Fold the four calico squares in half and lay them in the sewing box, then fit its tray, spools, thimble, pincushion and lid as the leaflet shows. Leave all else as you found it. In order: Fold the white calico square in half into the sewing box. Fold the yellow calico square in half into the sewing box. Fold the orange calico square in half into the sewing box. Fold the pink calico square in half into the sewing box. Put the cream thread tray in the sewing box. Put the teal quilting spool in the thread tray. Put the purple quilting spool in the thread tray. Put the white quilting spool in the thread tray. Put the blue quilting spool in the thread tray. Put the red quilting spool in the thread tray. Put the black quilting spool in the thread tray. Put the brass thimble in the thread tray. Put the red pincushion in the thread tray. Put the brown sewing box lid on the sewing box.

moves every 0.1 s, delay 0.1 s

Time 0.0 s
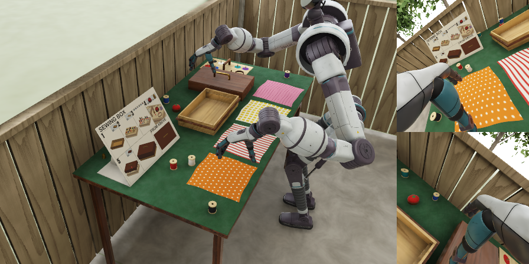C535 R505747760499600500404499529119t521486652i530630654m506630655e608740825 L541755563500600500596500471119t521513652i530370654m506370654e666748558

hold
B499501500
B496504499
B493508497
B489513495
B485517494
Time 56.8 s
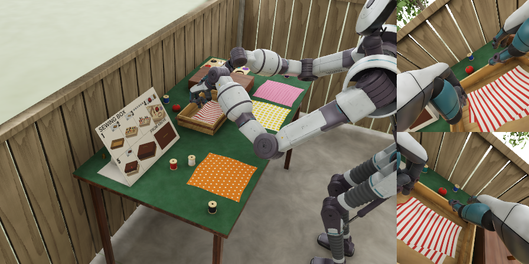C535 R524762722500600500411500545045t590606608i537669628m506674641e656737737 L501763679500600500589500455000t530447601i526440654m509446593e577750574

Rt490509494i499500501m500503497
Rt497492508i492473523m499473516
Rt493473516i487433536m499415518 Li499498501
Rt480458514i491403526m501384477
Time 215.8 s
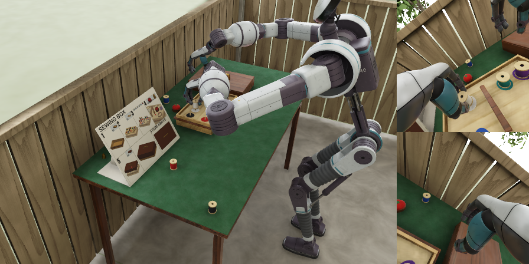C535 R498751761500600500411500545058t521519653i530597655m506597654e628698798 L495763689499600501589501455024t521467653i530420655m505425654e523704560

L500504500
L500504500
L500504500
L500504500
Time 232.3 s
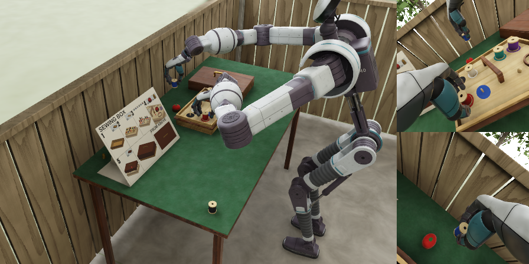C535 R464750726500600500404500528024t521533653i529580654m506575654e593698771 L509767666500600501589501455048t521476653i530408655m506408654e533702537

hold
R501500500501501500500 L500493500
R502500499 L500484500i500499500e498491499
R503499497 L500476499e497487500
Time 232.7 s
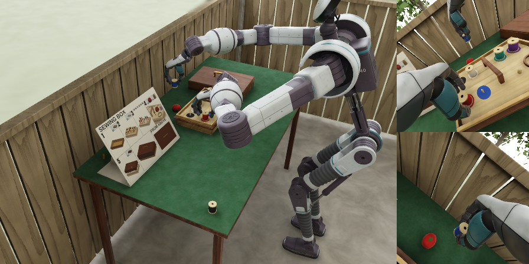C535 R464750726500600501404500529024t521533653i529580654m506575654e593698771 L509765666500600501589501455048t521476653i530408655m506408654e533702537

R506499495 L500473496499499500500t500501500m500499501e498486498
R510500492500501500500 L499475482499496499500t500503500i500498500m500497501
R512499489 L497479466499494500500t500502500i500499500m500498500
R515499485500501500500e503500504 L498487453500493500500t500504500i500496500m500496500
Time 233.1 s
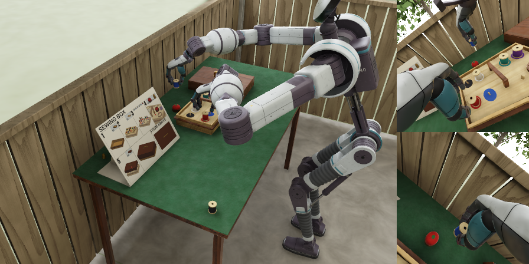C535 R467750723500600501405500530024t521533653i529580654m506575654e594698772 L509754661500600500591500459051t521478653i530406655m506406655e533696534

R516498483500501500500e503499504 L498492448500493500500
R516499484500501500500e503501503 L498496449500493499500
R516500486500502499500e503502502 L499499453500492499500
R516501487500502499500e502502502 L499501455499492500500
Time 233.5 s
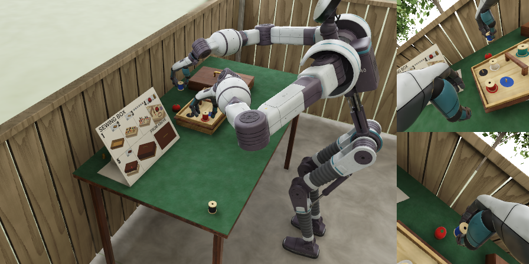C535 R474749716499600501405499532024t521533653i529580654m506575654e595699774 L508751639500600501595500469057t521481653i530403655m506403655e545688517

R516501486500502499500e502502502 L499501454499492500500
R517501484500502499500e502502501 L500501453500492500500
R517499483500502500500 L501500452500492500500
R517500484 L501501452499492500500
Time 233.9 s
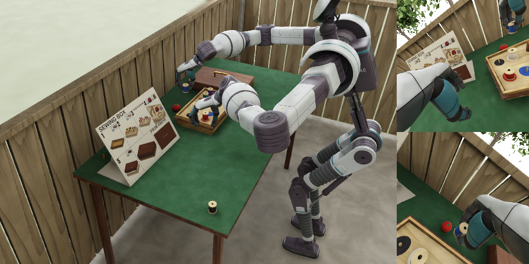C535 R481749710499600501406499535024t521533653i529580654m506575654e596700774 L508751619500600501598501480057t521481653i530403655m506403655e560680503

R517501485500501499500 L501502453499492500500
R516500485500502499500 L501501454500492500500
R516500484500502499500e499501499 L501501453500492499500
R516500484500502500500e499500499 L501502452500492499500
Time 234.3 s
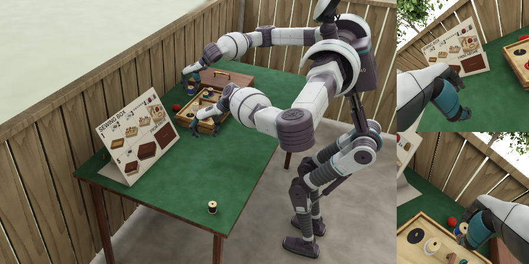C535 R489749703500600501407499537024t521533653i529580654m506575654e597702774 L508752598500600500600500492057t521481653i530403655m506403655e576670492

R516500484500502500500t500508499 L501502453500492500500e537483485
R516500485 L502501453500492500500e537482487
R516501485500501499500 L502502453499492500500e535482489
R516500485500502499500 L502503453499492500500
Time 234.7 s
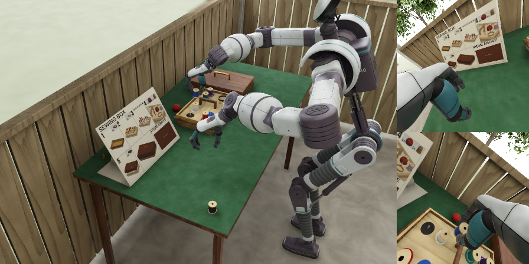C535 R496749697499600500408499539024t521533654i529580654m506575654e597702774 L509753577500600501600500505057t521481653i530403655m506403655e592662486

R517502485 L502504453500493500500
R517501484500501500500 L503505452500493500500
R517502485501502500500e497502496 L504506452500492500500
R516503485e496501495 L503507453500492500500
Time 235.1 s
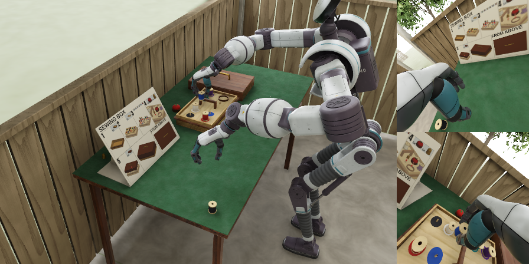C535 R503750690499600500409499541024t521533654i529580654m506575654e596705773 L510755557500600500599500515057t521481653i530403655m506403655e606653483

R515503485500501499500e497503495 L503508452500492500500e524490497
R514505486500501499500e497505494 L503509454499492500500e522493498
R513504486500502500500e497505494 L503510455499492500500
R511505488 L503511456500493500500
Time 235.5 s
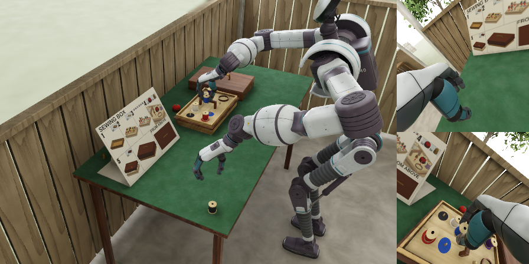C535 R510751684499600501410499543024t521533654i529580654m506575654e595706771 L512758537500600500596500527057t521481653i530403655m506403655e617649482

R509506489500501499500 L502512459500493500500
R507513492 L502515465499493500500
R504517494 L501518472499495500500
R502515496 L500514482500497500500
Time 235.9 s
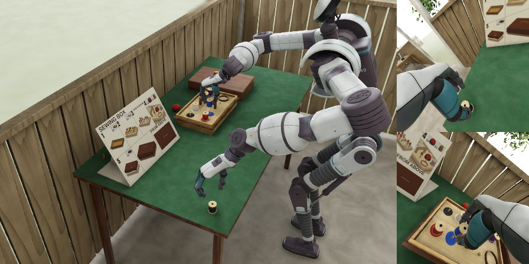C535 R514755679500600501411500545024t521533654i529580654m506575654e594709768 L513764520500600500593500537057t521481653i530403655m506403655e621646481

R501510498 L500509490500498501500
R501505499 L501504495
hold
hold
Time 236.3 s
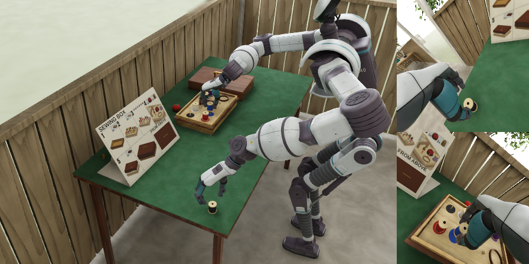C535 R514759679500600501411500545024t521533654i529580654m506575654e595712767 L513768516500600501592500539057t521481653i530403655m506403655e621647481

hold
hold
R501501501 L500503500
R501501501499500501500 L501505499
R501502501 L502505499
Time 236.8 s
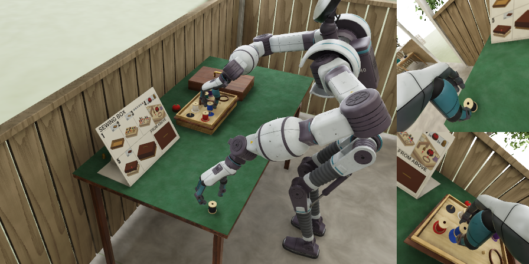C535 R514759679500600501411500545024t521533654i529580654m506575654e595712767 L513768516500600500592500539057t521481653i530403655m506403655e621648481

R500503501e500499501 L502505499500499499500
R500504500e499498500 L501506500
R499504500 L501506500
R500504500 L501505499
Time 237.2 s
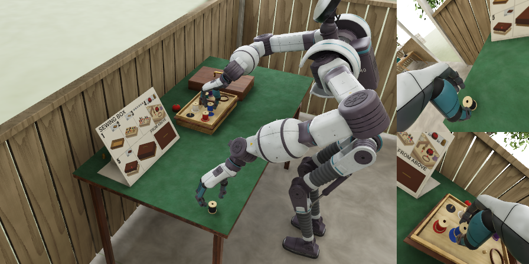C535 R514761679499600500411499545024t521533654i529580654m506575654e596712768 L514771515500600500592499540057t521481653i530403655m506403655e620649481

R501504500 L501505499
R500503500 L500506500e499506499
R500504500 L500506500
R500504500 L500506500
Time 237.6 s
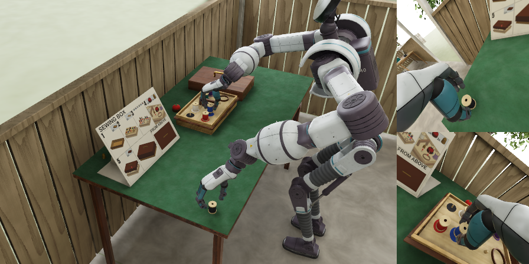C535 R514762679499600500411499545024t521533654i529580654m506575654e596713768 L514773515500600500592500540057t521481653i530403655m506403655e620650481

R500504500 L500506500
R500503500 L500505500
R500504500 L500505500
R500504500 L500506500
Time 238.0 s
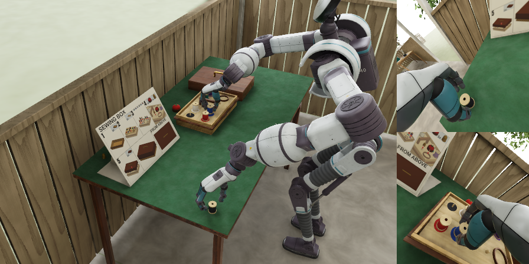C535 R514764679499600500411500545024t521533654i529580654m506575654e596714768 L514776515501600500592499540057t521481653i530403655m506403655e619651481

R500504500 L500506500
R500503500 L500505500
R500503500 L500505500
R500504500 L500506500
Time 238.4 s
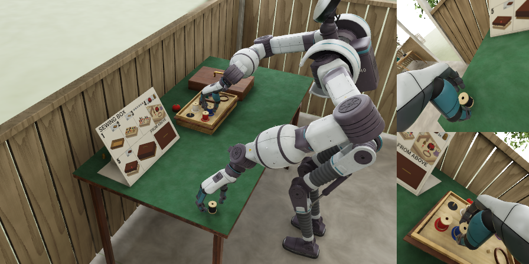C535 R514766679499600500411500545024t521533654i529580654m506575654e597715768 L514778515500600500592499540057t521481653i530403655m506403655e617652481

R500504500 L500506500
hold
Rt500509498i500495499m501496498
Rt500510497i500494498
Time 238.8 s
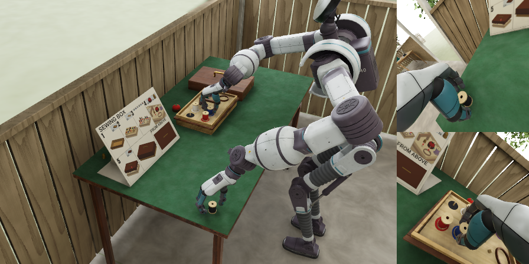C535 R514767679499600500411500545024t521533654i529580654m506575654e597716767 L514780515500600500592499540057t521481653i530403655m506403655e616653481

Rt500511497i500493498
Rt500507499i500496499m500497499 Lt500497500i500502500m500502500
Rt500502500i500499500m500499500 Lt500493500i500505500m500505500
Rt500500501i500501500m500501500 Li500505500m500506500
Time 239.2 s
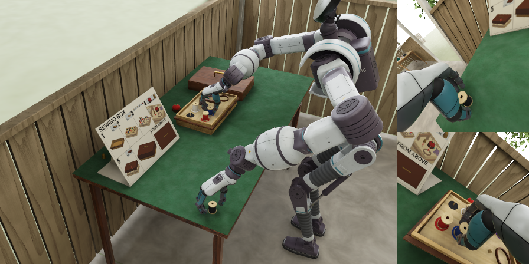C535 R514767679499600500411500545024t520533653i529580654m506575654e597716767 L514780515500600500592499540057t521480653i530403655m506403655e616653481

Rt500499500 Lt500495500i500505500m500506500
Ri500501500m500501500 Lt500496500i500505500m500506500
Rt500499500i500501500m500501500 Lt500496500i500505500m500506500
Rt500497500i500503500m500503500 Lt500496500i500505500m500506500
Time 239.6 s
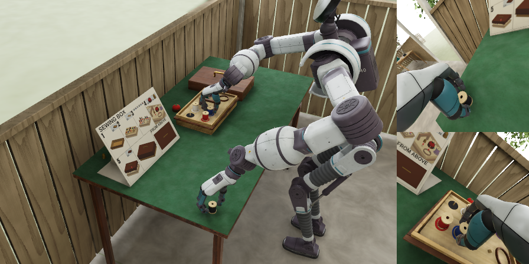C535 R514767679499600500411500545027t520531654i529581654m506577654e597716767 L514780515500600500592499540042t521473653i530410655m506411655e616653481

Rt501494499i500507500m500509500 Lt500496500i500505500m500506500
Rt501492499i500509500m500513500 Lt500495500i500505500m500506500
Rt501494500i500508500m500511500 Lt500495500i500505500m500506500
Rt500498500i500504500 Lt500495500i500505500m500506500
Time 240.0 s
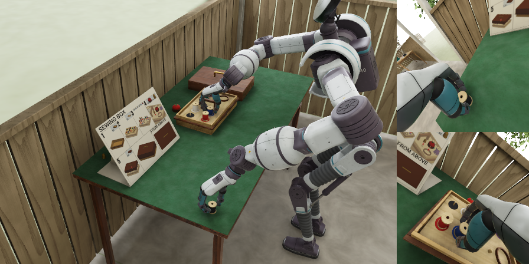C535 R514767679499600500411500545040t521526653i530588654m506586654e597716767 L514780515500600500592499540030t521468654i530417655m506419655e616653481

Rm500503500 Lt500500499i500501500m500506500
Lt500496499i500502499m500501499
Lt501490497i500505498m500501498
Lt501486497i500507498m500502498
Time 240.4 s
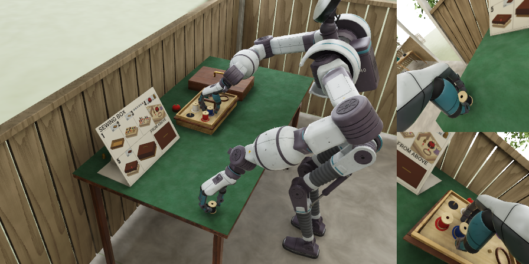C535 R514767679499600500411500545048t521524653i530592654m506592654e597716767 L514780515500600500592500540026t521468654i530419655m506424655e616653481

Li500508498
hold
hold
Li499508498
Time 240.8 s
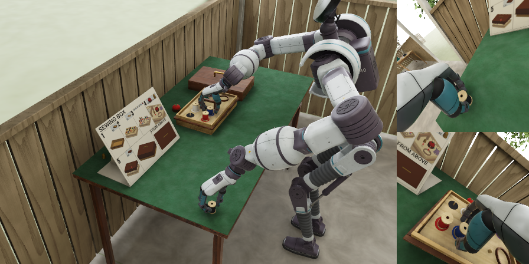C535 R514767679499600500411500545048t521524653i530592654m506592654e597716767 L514780515500600500592499540024t521465653i530419654m506423654e616653481

hold
hold
R500493500 L500493501
R500485500500500499500 L500485501
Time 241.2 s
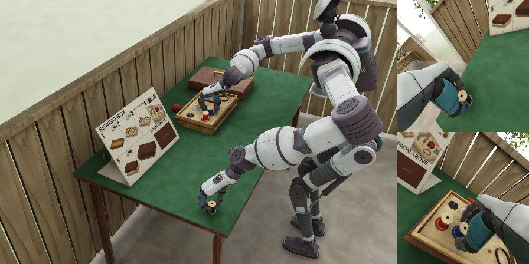C535 R514767679499600500411500545048t521524653i530592654m506592654e597716767 L514780515501600500592499540024t521465653i530419654m505423654e616653481

R500476500e493486501 L501476503499501500500
R502471501e493483502 L500469506499502500500
R507469508e500483509 L500464515500503500500
R514471516 L499463525500504500500
